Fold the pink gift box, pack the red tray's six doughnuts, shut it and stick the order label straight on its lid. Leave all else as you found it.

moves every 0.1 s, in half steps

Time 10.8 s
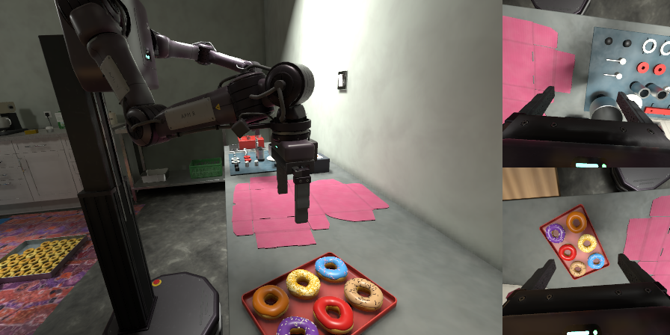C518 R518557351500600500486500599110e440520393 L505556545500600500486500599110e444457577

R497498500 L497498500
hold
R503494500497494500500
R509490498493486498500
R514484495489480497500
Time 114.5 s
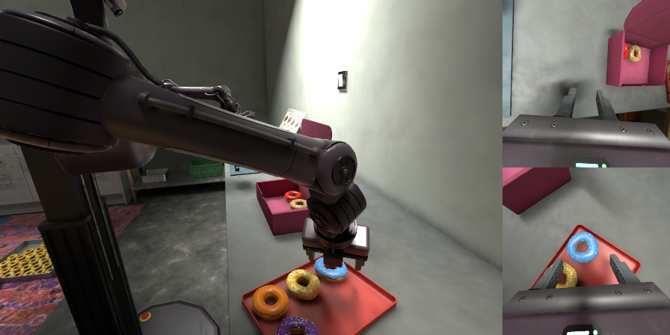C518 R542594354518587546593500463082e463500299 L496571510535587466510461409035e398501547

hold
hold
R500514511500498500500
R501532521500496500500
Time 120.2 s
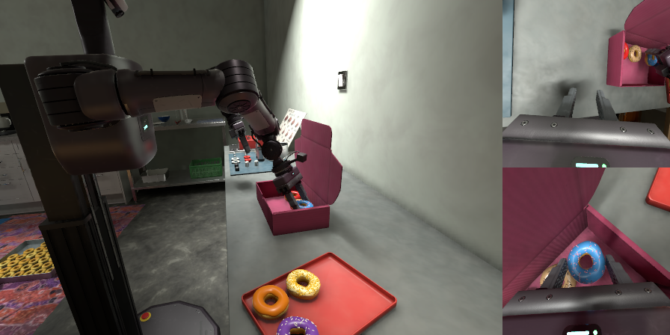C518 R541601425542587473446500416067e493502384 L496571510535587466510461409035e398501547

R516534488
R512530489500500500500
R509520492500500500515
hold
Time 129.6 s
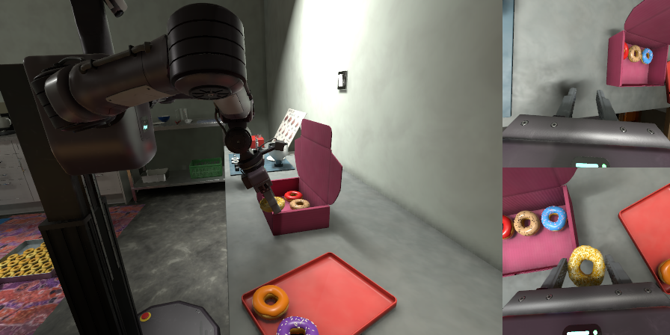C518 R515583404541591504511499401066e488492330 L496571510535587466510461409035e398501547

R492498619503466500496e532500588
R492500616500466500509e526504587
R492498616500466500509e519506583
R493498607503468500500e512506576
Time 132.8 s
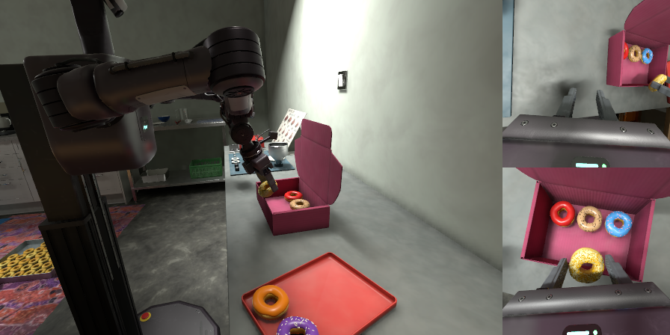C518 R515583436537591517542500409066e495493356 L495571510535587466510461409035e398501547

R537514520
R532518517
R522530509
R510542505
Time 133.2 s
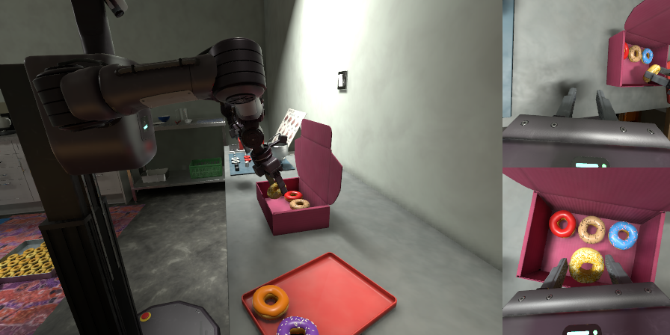C518 R522588440537591516542500409066e496496360 L496571510535587466510461409035e398501547

R504546499
R503544497
R500538500
R499534499
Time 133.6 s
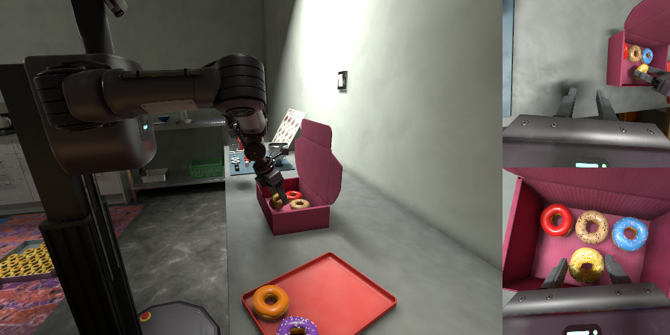C518 R523598440537591517542500409066e496502361 L496571510535587466510461409035e398501547

R499528499
R500522497
R497518497
R497518497500500500516
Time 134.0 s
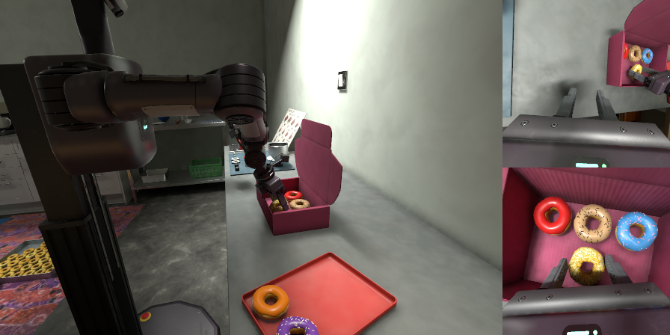C518 R523604441537591517542500409066e496505362 L496571510535587466510461409035e398501547

hold
R499502499
hold
hold
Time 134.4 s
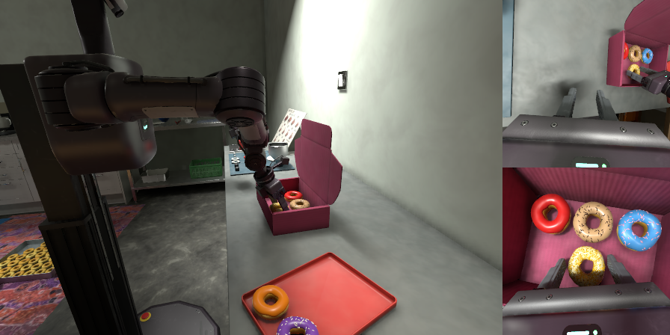C518 R523606441537591517542500409080e496506363 L496571510535587466510461409035e398501547

hold
hold
hold
R488470492e502478496
R477442486
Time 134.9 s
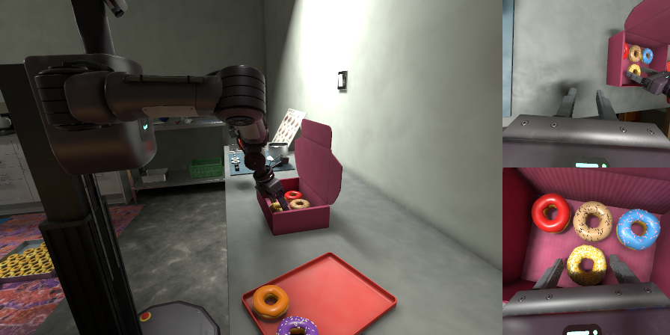C518 R522603440537591517542500409082e496504362 L496571510535587466510461409035e398501547

R470424485
R465420480
R469426463500504503500
R474440442500510503500
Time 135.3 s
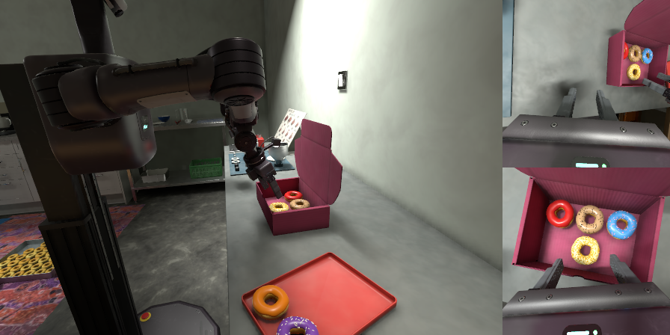C518 R515587435537591517541500409082e495495355 L495571510535587466510461409035e398501547

R485466413500518503500
R493488386500522506500e481488414
R497498375500524506500
R498500374500526506500
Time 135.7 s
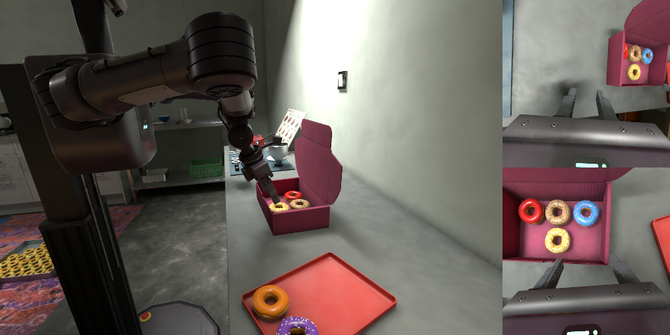C518 R513582413536592511526501403082e491492336 L496571510535587466510461409035e398501547

R495500374500526506500
R495500377498526504500
R495500377498526504500e440502414
R497500375498524507500
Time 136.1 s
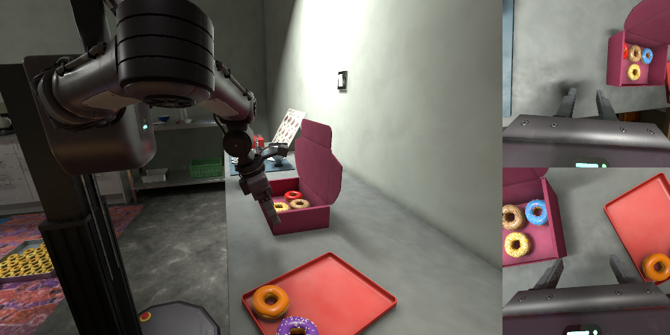C518 R513582385534594504506502400082e478493314 L496571510535587466510461409035e398501547

R497498375500524506500
R497500375500526506500
R495500377500526506500
R495500377498524504500
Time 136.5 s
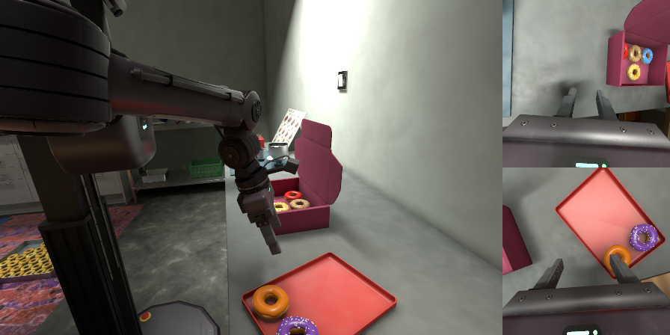C518 R512582358530595498487502401082e458498296 L496571510535587466510461409035e398501547

R497498378498524504500
R497500381498526504500
R499508392498522504500
R501522409498518504500
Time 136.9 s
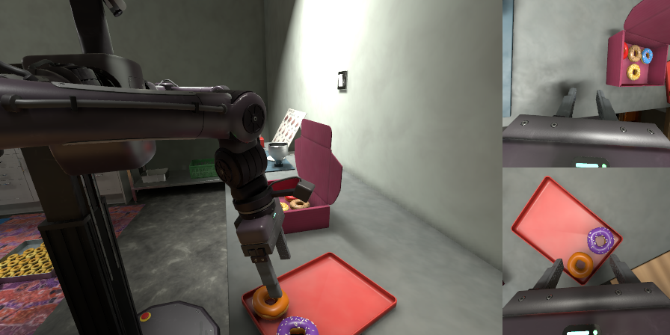C518 R511583332526596492469501405082e440503289 L495571510535587466510461409035e398501547

R509544442500512503500
R514560474
R509540492
R501512499499500499500
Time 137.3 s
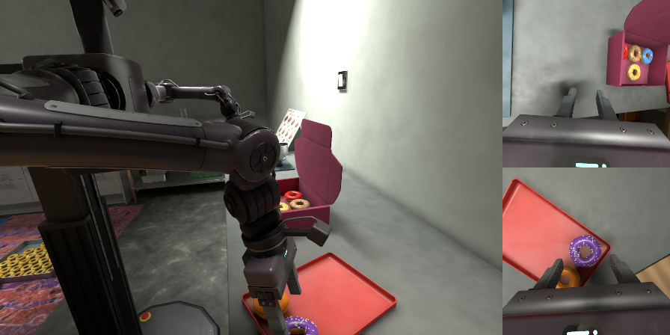C518 R514593323524597491464500407082e440504289 L496571510535588466510461409035e398501547

hold
hold
hold
hold
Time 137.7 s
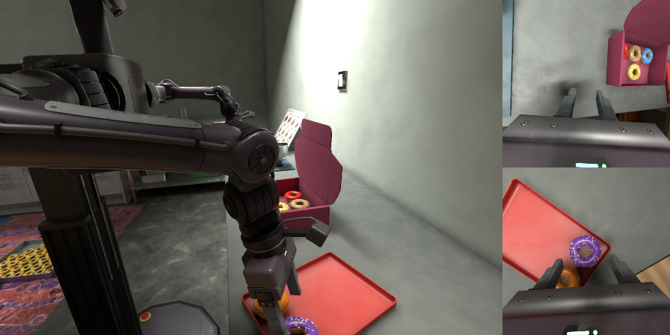C518 R514593323524597491464500407082e440504288 L495571510535587466510461409035e398501547

R500498503
hold
R500498503
hold
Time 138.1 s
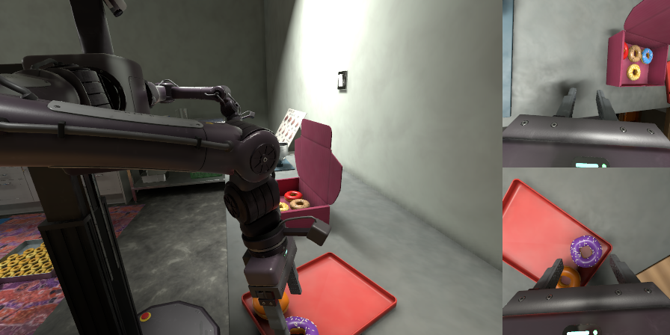C518 R514593324524597491464500407082e440504289 L496571510535587466510461409035e398501547

hold
hold
R503522497
R507544496
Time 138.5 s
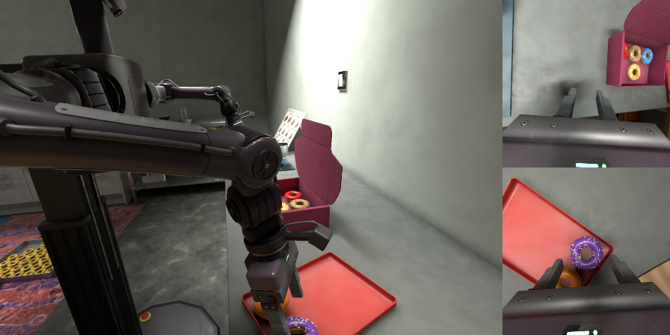C518 R515597324524597491464500407082e441504289 L495571510535587466510461409035e398501547

R509548495
R510540496500500500497
R507536496
R504530496
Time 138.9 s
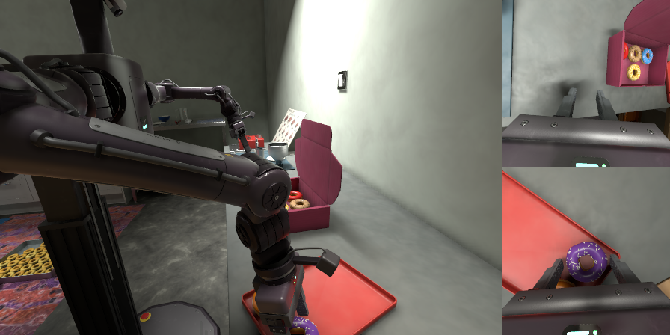C518 R517606323524597491464500407082e446504291 L496571510535587466510461409035e398501547

R501516499
R499504499500500500496
R497498500
R497498500500500500497
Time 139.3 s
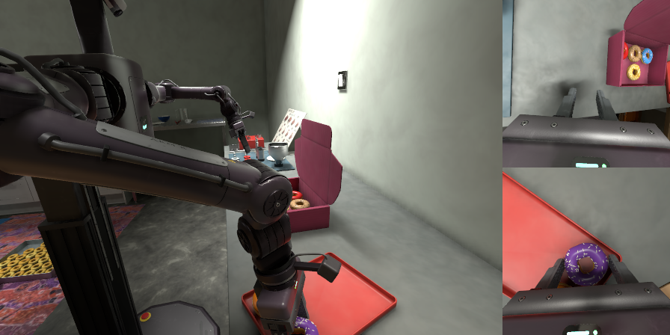C518 R517608323524597491464500407075e447504291 L496571510535587466510461409035e398501547

hold
R497498500500500497497
hold
R497500500500500500500
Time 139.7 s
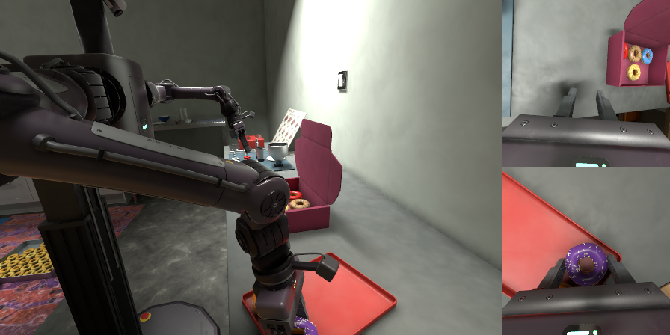C518 R517608323525596491464500407073e447504291 L496571510535587466510461409035e398501547

hold
R500498500500500500497
R500498500500500500496
R500498500500500500509
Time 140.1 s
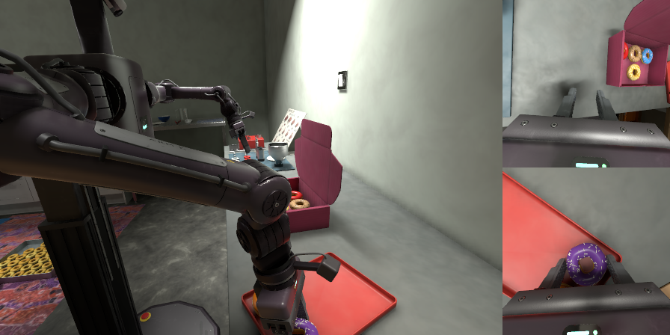C518 R517608323524597491464500407070e447504291 L496571510535587466510461409035e398501547

R497494500500500500497
R491472502
R484446506
R480424508
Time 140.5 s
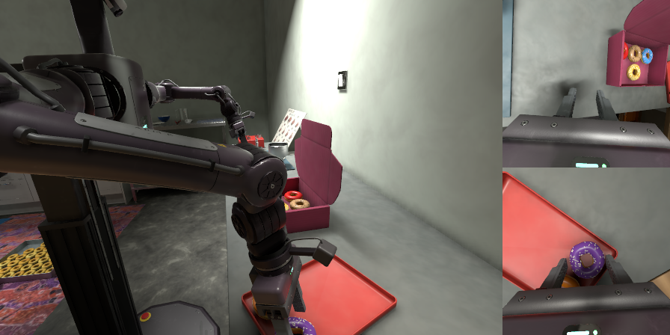C518 R515600324524597491464500407067e444504290 L496571510535587466510461409035e398501547

R477416510500500500497
R479424525500496500500
R488456522500494500497
hold
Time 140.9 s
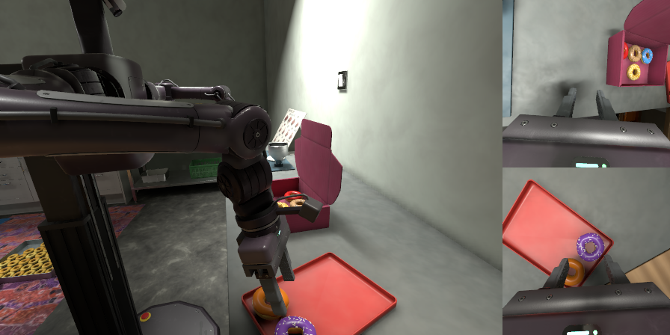C518 R512587327525596491466500406061e439503288 L495571510535587466510461409035e398501547

R499500501500500503497
hold
R497498500500500500497
R497498500
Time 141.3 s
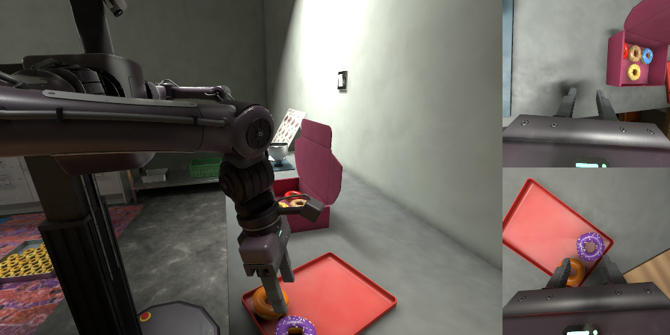C518 R512587327524597491466500406055e439503288 L496571510535587466510461409035e398501547

R500498500500500500497
hold
R497500500500500500497
R497500500
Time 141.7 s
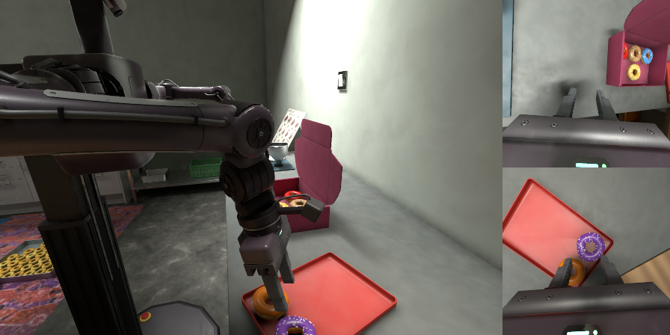C518 R512587328524597491466500406049e440503288 L496571510535587466510461409035e398501547

R499506496500498500533
R501528483500492500500
R500544476500488497500
R499528484500490497500
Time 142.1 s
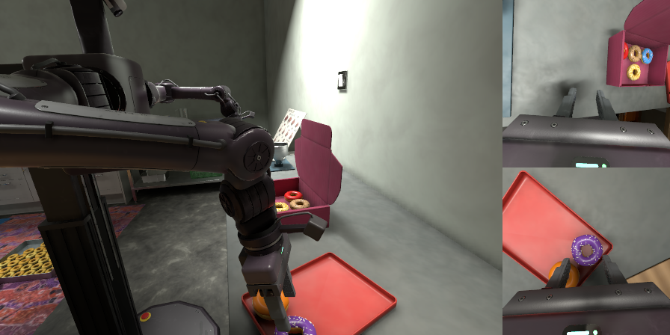C518 R512593324525597492472500404063e438504288 L496571510535587466510461409035e398501547

R497506494
R497498500500500500500
R497498503
hold
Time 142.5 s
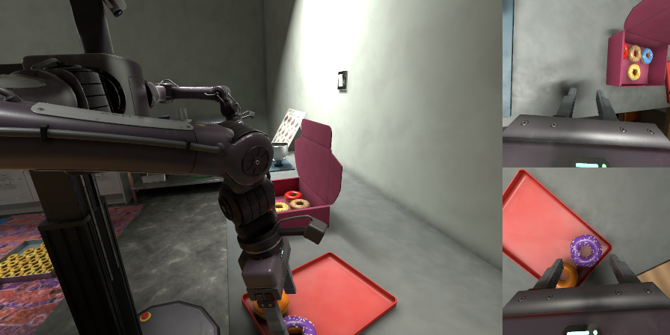C518 R512593324525597493473500404082e437504288 L496571510535587466510461409035e398501547

hold
hold
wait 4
R503522497500502500500
R507544496500506500500
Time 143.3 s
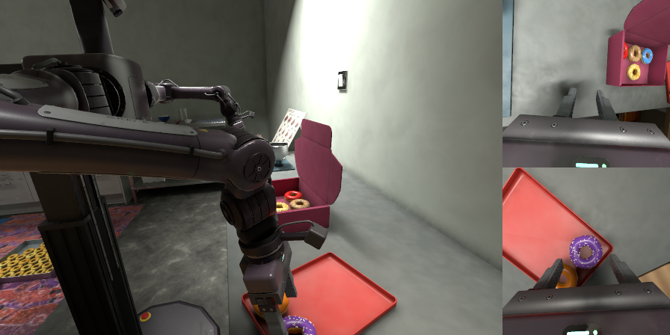C518 R513597324525597492472500404082e438504288 L495571510535587466510461409035e398501547

R510548496
R510540496500502500497
R507536496500502500496
R506530497
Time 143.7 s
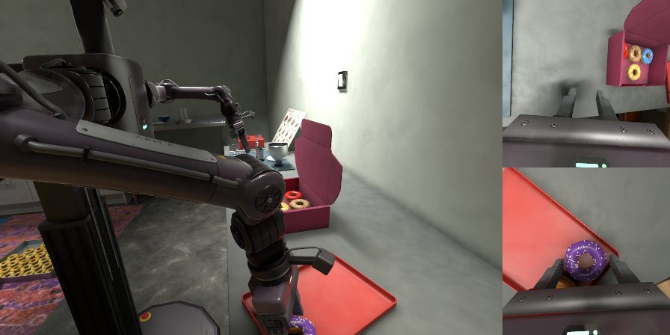C518 R515605323524597492469500405081e444504290 L496571510535587466510461409035e398501547

R501516499
R501512501504500499497
R501512501
R501512501506498497497
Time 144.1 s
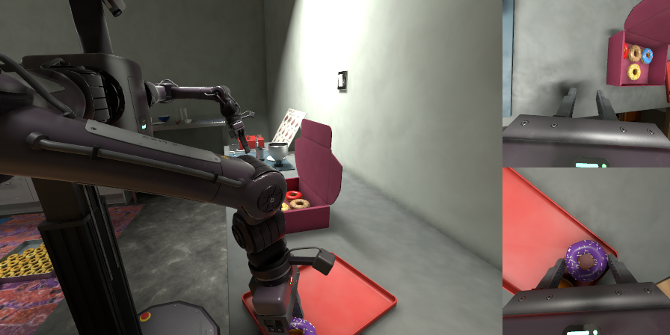C518 R516606323524597489469497405074e446505290 L495571510535587466510461409035e398501547

hold
hold
R499512501507500499497
hold
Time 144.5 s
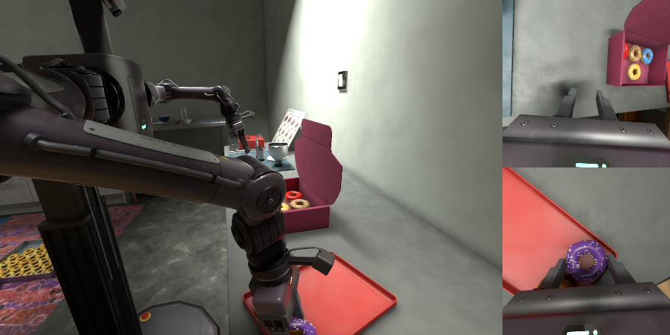C518 R516606323524596489469497405072e446505290 L495571510535587466510461409035e399501547

R500512503507498499496
R500512503507498499509
R500512503507500499497
hold
hold
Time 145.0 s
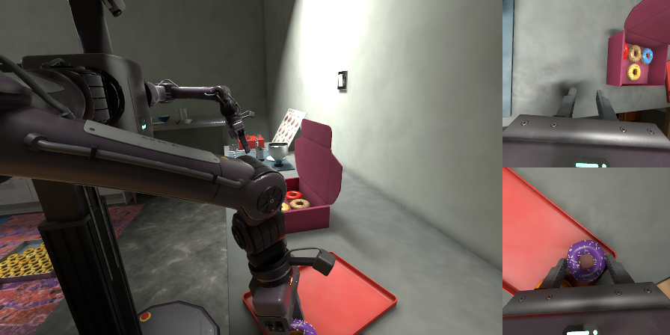C518 R516606322524596489469497405070e446505290 L495571510535587466510461409035e399501547

hold
hold
R500512506
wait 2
R493484507
R485456511
R480428508
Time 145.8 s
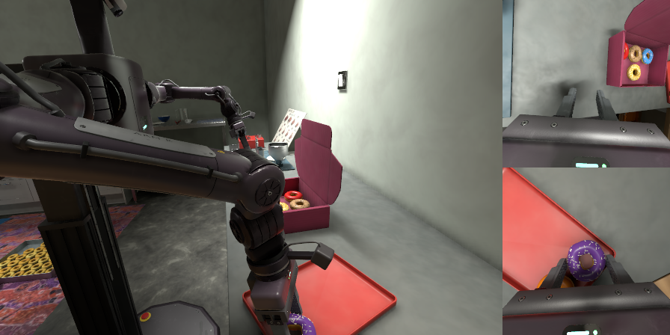C518 R515602324524597491469499405069e443504289 L496571510535588466510461409035e398501547

R474412510501498499500
R478416526501494499497
R484432547500488500496
R492458578499480501509
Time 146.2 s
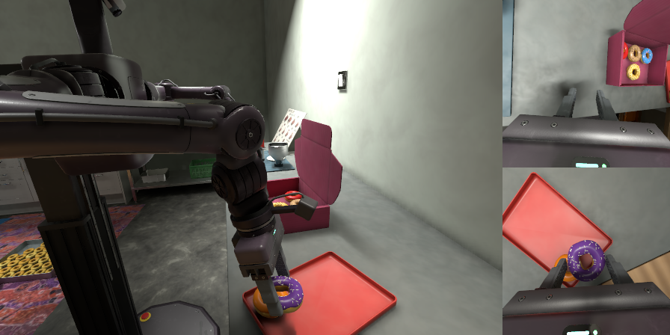C518 R510585330526596493474500403069e437503288 L495571510535587466510461409035e398501547

R500480603500472500500
R502494618500466500500e588484531
R502498623500464500497e596482542
R502498623500466500500e597482552
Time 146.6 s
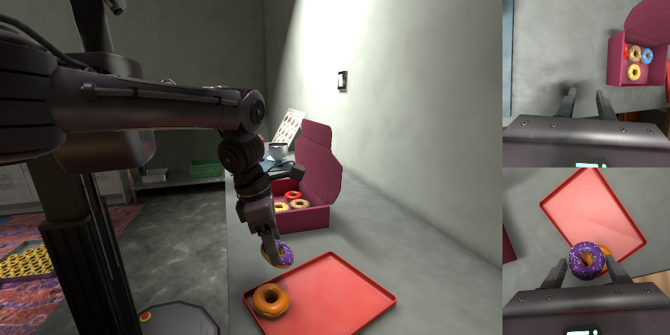C518 R511582355526597499498499400068e455500294 L496571510535588466510461409035e398500547

R500498625501466501500e596484563
R503498625503464500509
R503498622501464499497
R502498623500466500500
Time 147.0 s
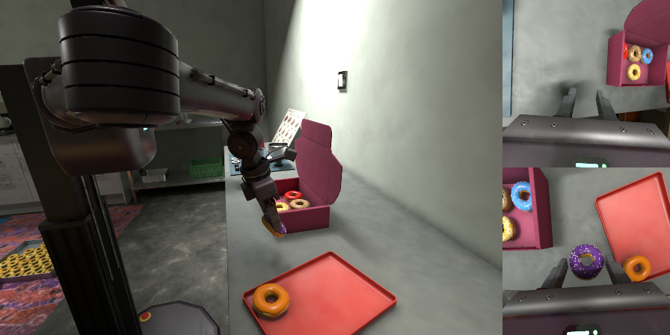C518 R512582382525597506525500403067e475498309 L496571510535587466510461409035e398501547

R502498623500466500500
R502500623501464499500
R501500619501466499496e550494593
R500498571500480500500
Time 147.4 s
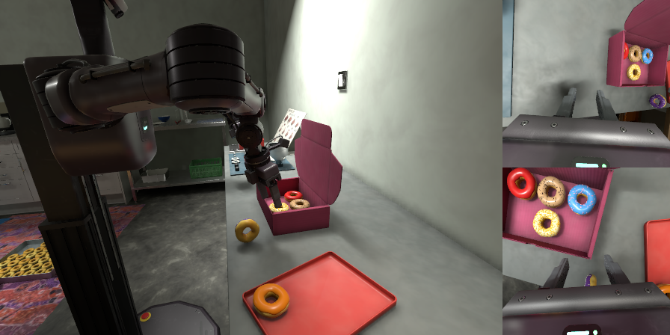C518 R513583410523597512550499413062e489497331 L496571510535587466510461409035e398501547

R499498520501494499497
R499500496503500500500
R499498493503500500497
hold
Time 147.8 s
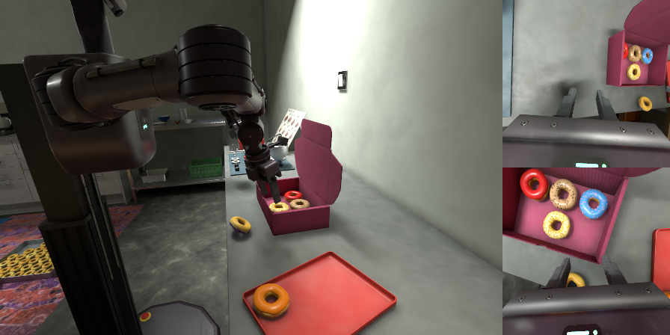C518 R513582413522597514552500415056e490496333 L495571510535587466510461409035e398501547

R499498499500500500497
hold
R499498499500500500497
hold
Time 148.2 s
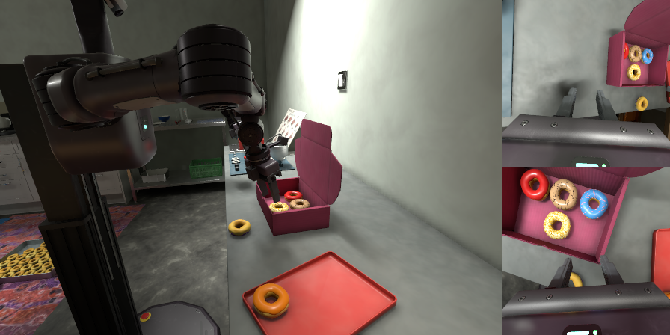C518 R513582413522597514552500415050e490496333 L496571510535587466510461409035e398501547

hold
R454500491500484500513
R407500485500466500525
R392498480500462500500
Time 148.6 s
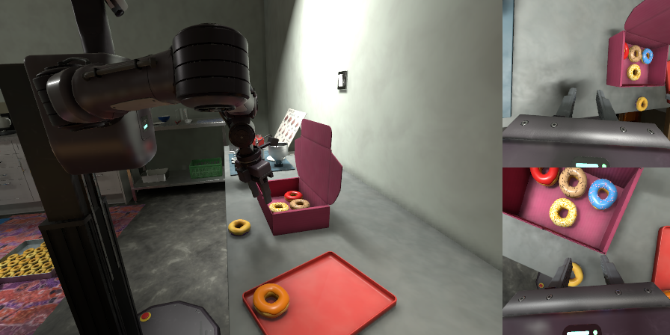C518 R503582412520597516563500422050e489497329 L496571510535587466510461409035e398501547

R396502481500462500532
R416514488500468500500
R441528495500478500500e501514499
R472546504500488500500e505520509 Le504498499
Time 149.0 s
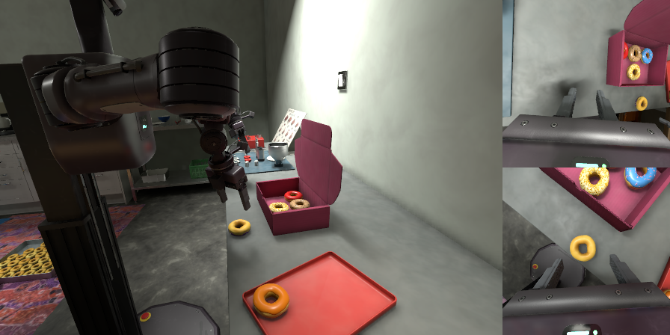C518 R485585409516597520579500439082e487499325 L495571510535587466510461409035e398500547

R495556510501494501500e507526513
R501538504e505522506
R500510500500500500500 Le506500500
hold
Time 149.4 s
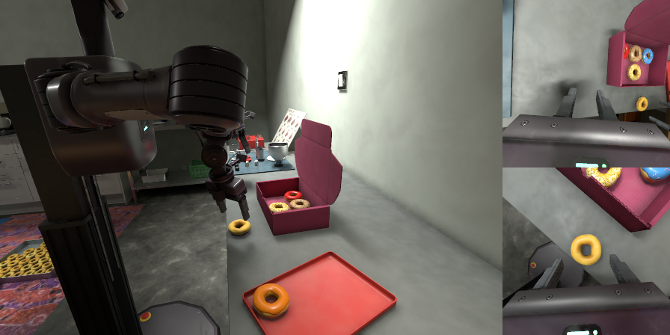C518 R485594411515597521581500441082e488502328 L496571510535587466510461409035e398501547

hold
hold
hold
R500498497
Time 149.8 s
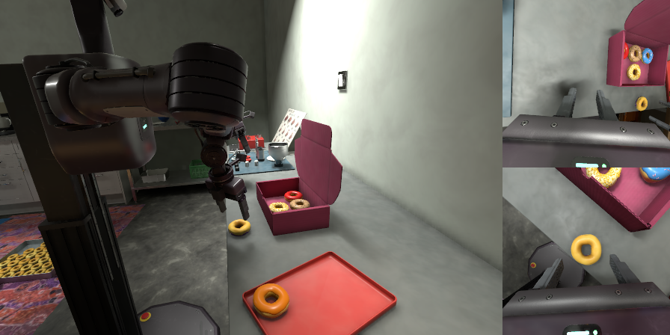C518 R484594411515597521581500441082e488502328 L496571510535587466510461409035e398501547

hold
hold
R503518500
R507536505
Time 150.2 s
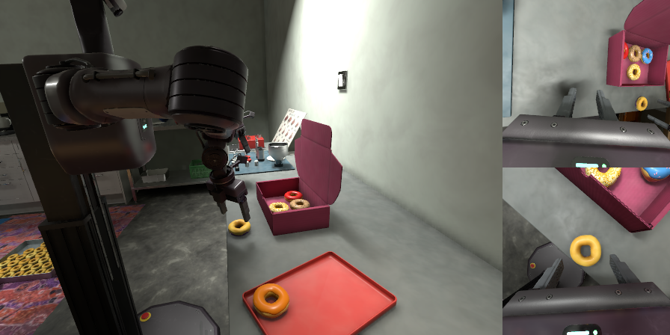C518 R485596411515597521581500441082e488503328 L495571510535587466510461409035e398501547

R507540505
R507536505
R504532504
R503528503501500499497
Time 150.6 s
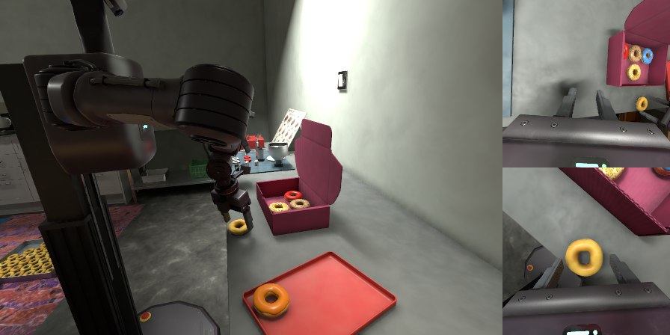C518 R487604413515597521581500441082e489508330 L496571510535587466510461409035e398501547

R501526504
R503524503500500500496
R501514501
R500502500500500500497
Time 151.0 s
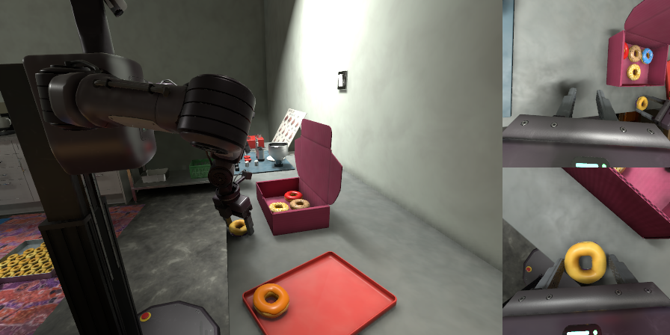C518 R487609414515597521581500441076e489511332 L496571510535587466510461409035e398501547

R499498499
hold
hold
R497498497500500500497
R499498499500500500496
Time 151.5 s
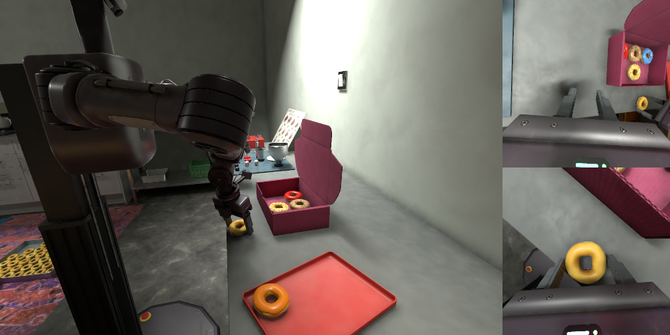C518 R487609413515597521581500441074e489511332 L496571510535587466510461409035e398501547

R499498499501500499509
R499498499501500499497
R497500497500500500500
hold
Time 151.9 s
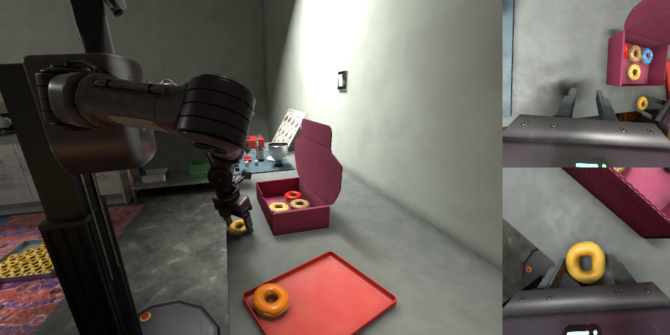C518 R487609413515597521581500441073e489511331 L496571510535587466510461409035e398501547

hold
hold
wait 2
R499474499
R499448499
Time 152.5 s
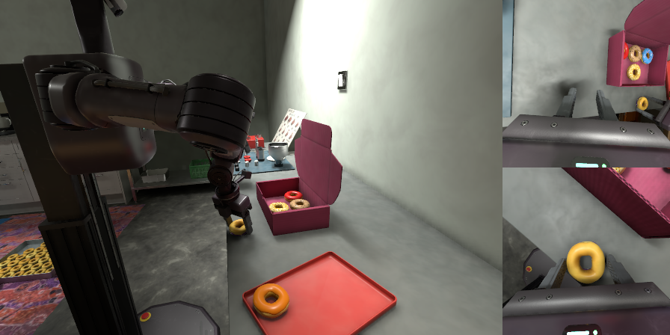C518 R487606414515597521581500441071e489510331 L496571510535587466510461409035e398501547

R499432499500500500497
R499422499500500500496
R499412499500500500509
R504412504
